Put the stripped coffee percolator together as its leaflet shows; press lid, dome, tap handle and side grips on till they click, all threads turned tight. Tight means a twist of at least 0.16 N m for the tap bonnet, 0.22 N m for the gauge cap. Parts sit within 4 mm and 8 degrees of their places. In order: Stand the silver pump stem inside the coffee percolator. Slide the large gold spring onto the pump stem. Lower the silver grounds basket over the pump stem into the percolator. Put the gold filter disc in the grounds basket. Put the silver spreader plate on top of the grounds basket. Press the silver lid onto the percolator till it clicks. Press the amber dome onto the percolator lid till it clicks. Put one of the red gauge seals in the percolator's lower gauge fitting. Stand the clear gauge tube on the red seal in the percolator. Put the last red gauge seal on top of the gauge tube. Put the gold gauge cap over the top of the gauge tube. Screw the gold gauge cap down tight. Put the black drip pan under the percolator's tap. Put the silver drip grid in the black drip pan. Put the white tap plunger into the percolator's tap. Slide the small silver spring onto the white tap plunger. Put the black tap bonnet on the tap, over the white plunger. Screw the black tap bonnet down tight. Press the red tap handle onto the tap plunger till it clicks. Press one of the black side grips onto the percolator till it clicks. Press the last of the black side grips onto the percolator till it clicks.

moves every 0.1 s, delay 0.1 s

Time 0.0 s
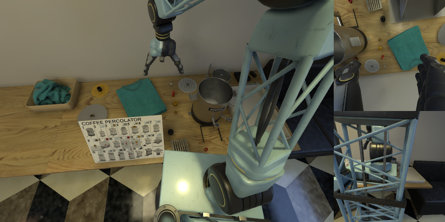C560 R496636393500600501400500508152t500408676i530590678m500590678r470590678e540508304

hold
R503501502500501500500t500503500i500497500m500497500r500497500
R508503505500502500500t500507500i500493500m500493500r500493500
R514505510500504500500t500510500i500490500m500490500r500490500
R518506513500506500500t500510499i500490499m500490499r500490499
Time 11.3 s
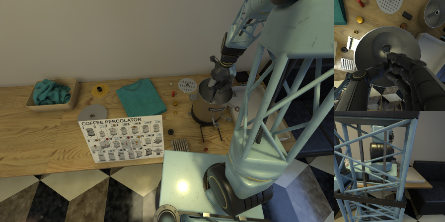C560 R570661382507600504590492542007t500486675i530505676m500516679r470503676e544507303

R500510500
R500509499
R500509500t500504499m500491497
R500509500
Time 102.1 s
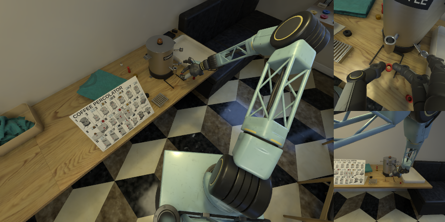C560 R531705454435569531538494592015t500479676i530604671m500518677r470604672e606572360

R516492561501495500500
R514497556501496500500t500503499m500496499
R505503546501498500500i500499501m500495498
R492509533501499500500t500504499i500497502m500494498r500499500
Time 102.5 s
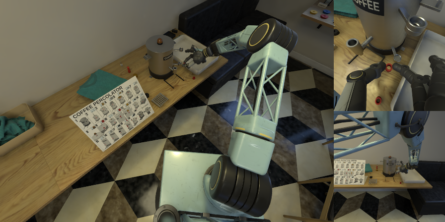C560 R537701481433570525530495595016t500479676i530608669m500518677r470608670e593582370

R488510518t500505498i500494504m500493497r500497502
R493505507i500492504r500495503
Rt500504499m500494498r500494503
Rt500501500i500498501m500497500r500498501
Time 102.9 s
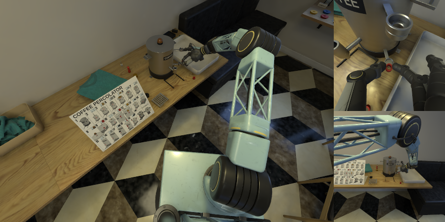C560 R534704488433569525529494595014t500480675i530601673m500517677r470605672e588592375

R499500500i500505498r500501499
R495500502i500507496m500497499r500504497
R490500503t500503499i500506496m500496498r500505497
R486500504500500499500i500504497m500495498
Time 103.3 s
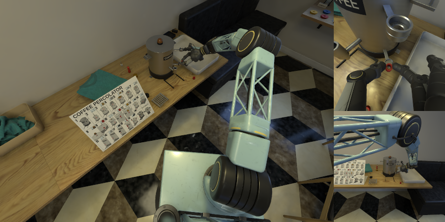C560 R533704488433569525530494595016t500479676i530605671m500518678r470605671e587591375

R486500504
R491502503
R498506502i500502499r500501499
R501508501
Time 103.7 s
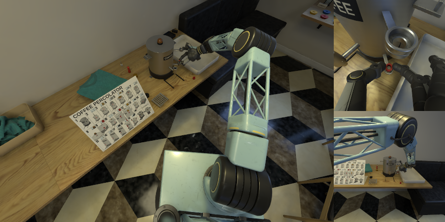C560 R529705489433570525529494595015t500479676i530608669m500518677r470608669e584592376

R500508500m500496499
R499506499t500501500i500499500m500498500
Rt500499500m500501500r500499501
Ri500499501
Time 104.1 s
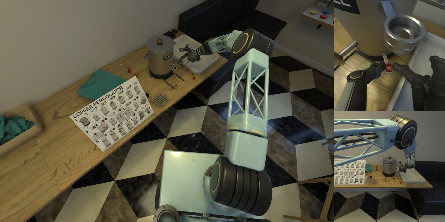C560 R528707490433570525529494595016t500479676i530609669m500518678r470609668e584594376

Rt500499500m500501500
Rt500498500m500501500
Rm500501500
Rt500498500
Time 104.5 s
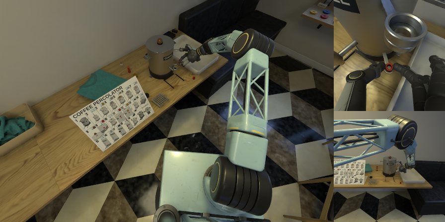C560 R528707489433570525530494595019t500477676i530608669m500520678r470608669e584594376

hold
hold
R501494500500500503500
R501489500500500506500
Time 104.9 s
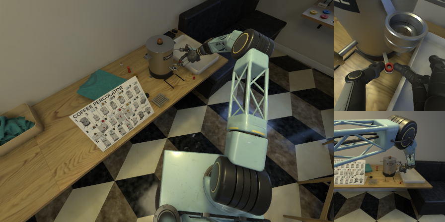C560 R528707489433570525529494595021t500476676i530608669m500520678r470608669e584594376

R502491500500500509500
R502497500499499512500i500505496r500506496
R502501500499499514500i500511492m500501500r500511492
R503501500500500515500i500513491r500513491
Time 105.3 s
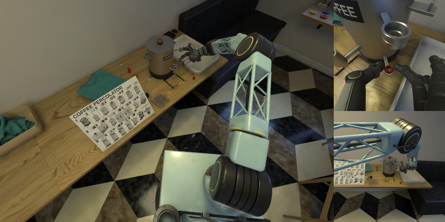C560 R529704489424560524529499596021t500476676i530610668m500520678r470611668e589598376

R502499500500500513500i500510493r500510492
R502500500500500510500i500506495r500507495
R501500500500500506500
Ri500502498r500503498
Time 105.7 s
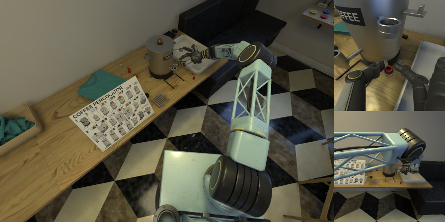C560 R529704489416548524529503596022t500476676i530622659m500521678r470623659e596608375

R500499500i500504496
Rt500502500i500504496m500499500
Rt500505500m500496500
hold
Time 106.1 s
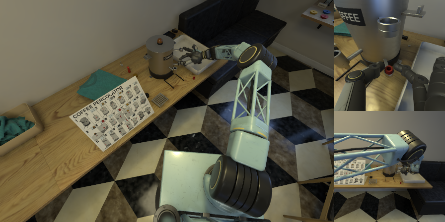C560 R530704489415547524529504596021t500476676i530621660m500521678r470623658e597610375

Rt500505500m500496500
Rt500505500m500496500
Rt500505500m500496500
Rm500496500
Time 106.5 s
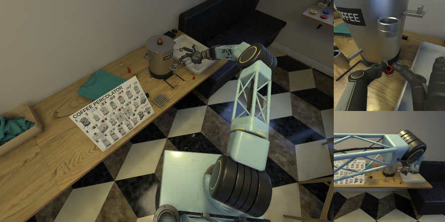C560 R529704489415547524529504596010t500482676i530620661m500516678r470623659e597610375

Rt500503499i500504497m500497499r500501499
Rt500501500i500504496m500500501r500502498
Rt500501500m500498500
Rt500505499i500499500m500493498r500499500
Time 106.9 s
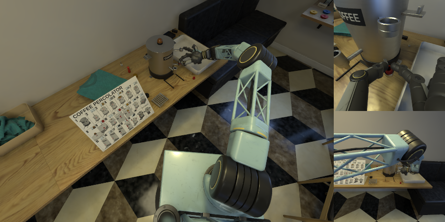C560 R529704489415547524529504596005t500485676i530623659m500514678r470623659e597610375

R499504500t500501500i500501499m500498500r500502498
R499509500t500499500m500501500r500504496
R498512500m500503501r500505496
R498513500t500498501r500505496
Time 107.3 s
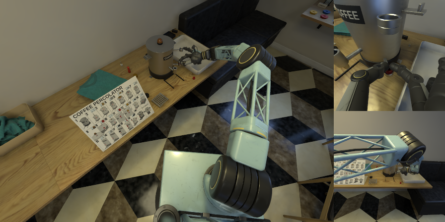C560 R529705490415547524529503596000t500487675i530624657m500510677r470620661e596611376

R498510500t500498501m500504502
Rt500498501
Rm500505503
Rt500498501m500506503
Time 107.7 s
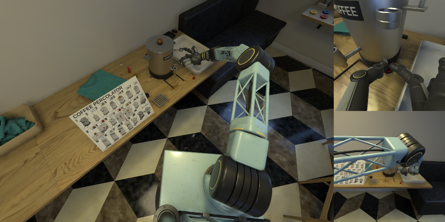C560 R529707490415546525529503596000t500486675i530624657m500510676r470623658e596613376

R499506499t500495501m500509503
R503498498t500494501m500511503
R509491497t500493501m500512503
R522489494t500496501m500510503
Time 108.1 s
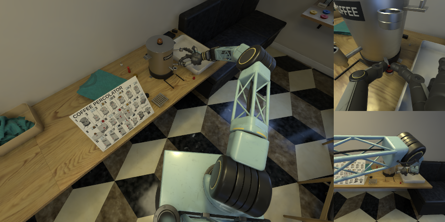C560 R530706489415547524529503596010t500482676i530624657m500516678r470623658e597612375

R531490490t500500499m500499500
R529488491t500502500m500496499
R517484495m500495498
R505488498
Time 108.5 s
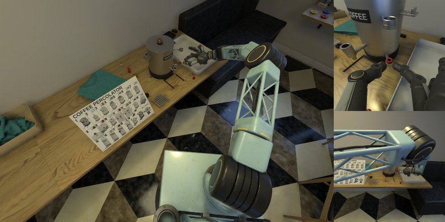C560 R539702486415547525530503595015t500481676i530624657m500519679r470623658e603607372

R501494500t500501500
Rm500499500
R500500500
B501500500
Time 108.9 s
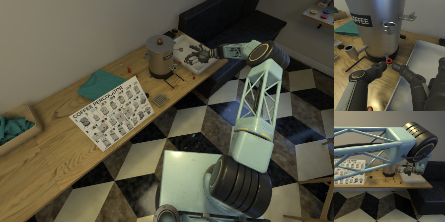C560 R541699486415547524529504596011t500482676i530624657m500516678r470623658e604604371

B506500496
B515500489
B526499476
R502501501 B537498462
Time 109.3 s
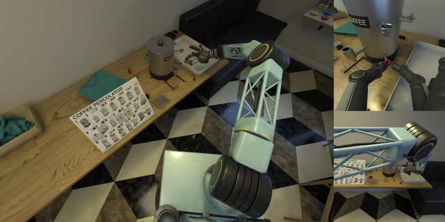C560 R541699486415547524529503596010t500482676i530624657m500516678r470623658e604604371

B548497452
B556496447
R500502501 B563495443
B568494440
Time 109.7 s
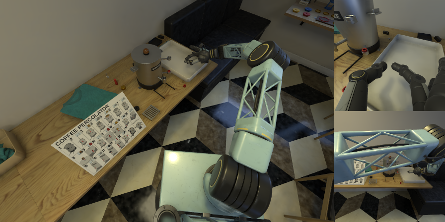C560 R542699486415547524529503596010t500482676i530624657m500516678r470623658e602604369

R502500500 B571494440
B572494442
B572494445
B570494447
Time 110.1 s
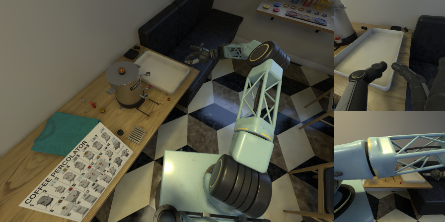C560 R542699486415547524529504596010t500482676i530624657m500516678r470623658e604605371

B566495452
B559495459
R498499499 B551496465
B541497473
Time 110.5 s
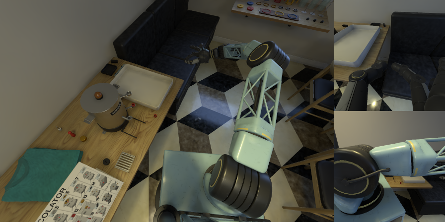C560 R542699486415547524529504596010t500482676i530624657m500516678r470623658e602605369

R498499499 B531497482
B520498489
R498498499 B510498496
B507498503
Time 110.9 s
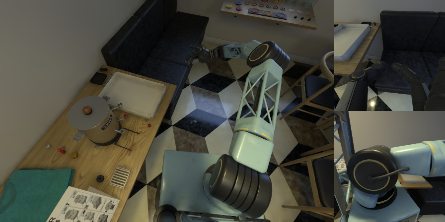C560 R541699486415547524529504596010t500482676i530624657m500516678r470623658e604605371

B514498506
R502501501 B527498511
B539499519
R498502501 B548500529
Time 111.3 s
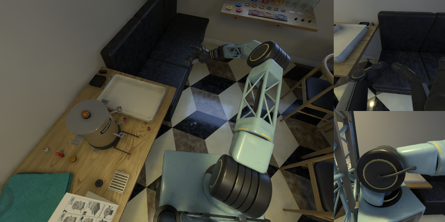C560 R541699486415547525530503595010t500482676i530624657m500516678r470623658e604604369

R496500500 B556501535
B562501537
R500500501 B568502538
B571503539
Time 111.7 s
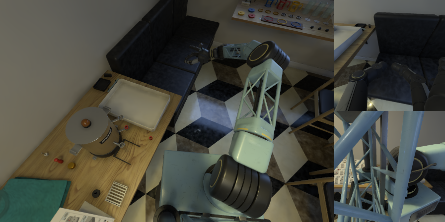C560 R541699486415547524529503596010t500482676i530624657m500516678r470623658e604604372

R498500500 B572503540
B570503537
B567504535
B562504532
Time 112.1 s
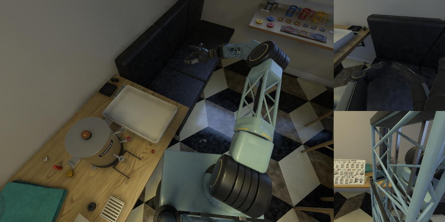C560 R541699486415547524529504596010t500482676i530624657m500516678r470623658e605604368

B556503526
B547503520
R503499499 B536502516
R500499499 B525502510
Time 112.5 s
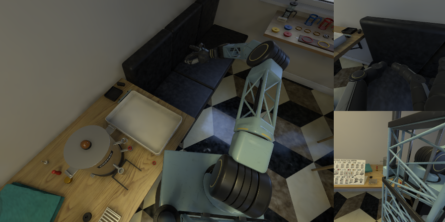C560 R541699486415547524529504596010t500482676i530624657m500516678r470623658e604604369

B514502503
hold
hold
hold
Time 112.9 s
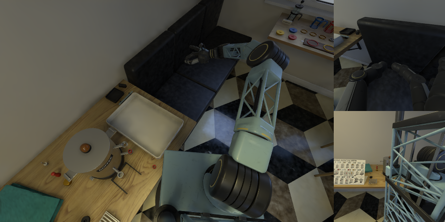C560 R541699486415547524529504596010t500482676i530624657m500516678r470623658e604604372

hold
R500500500
hold
hold
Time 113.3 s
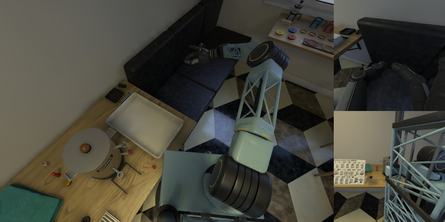C560 R541699486415547524529504596010t500482676i530624657m500516678r470623658e604604372

hold
R489500494498503495500t500498500m500502500 B500500500
R478501488497506489500t500495500m500505500
R465501482494509483500m500505500e481445494
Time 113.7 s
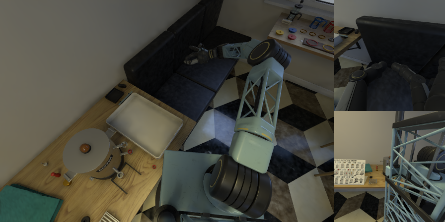C560 R538700484418550526532504595012t500482676i530624657m500516678r470623658e603602371

R461503479492511478500e472442493
R462502480491512478500e461444495
R466501481491512480500e450450497
R470501484491512482500e440457499
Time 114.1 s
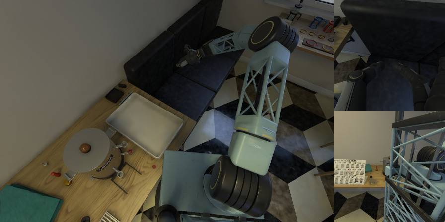C560 R526701478436570530545503589020t500477676i530624657m500521678r470623658e593581369

R473502486491512485500e435465499
R474501488491511486500e433472498
R476502488492511487500e433478497
R475502488492511488500e432482496
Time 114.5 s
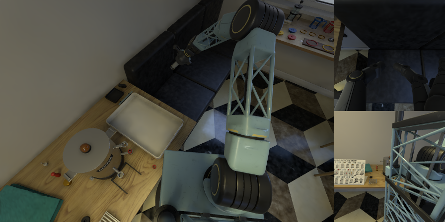C560 R514702471459587529562503579020t500477676i530624657m500521678r470623658e570566368

R473502487491513489500e432487494
R472502487490514489500e433493493
R471503486490516489500e435498492
R468503484490518489500e439501492
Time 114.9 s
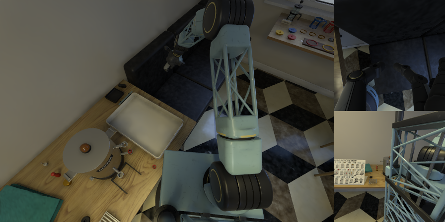C560 R504703466477594524575502566020t500477676i530624657m500521678r470623658e545561366

R464504482490520490500e444505492
R461504481491522492500e445508491
R459506479491524493500e443512489
R455505477491526494500
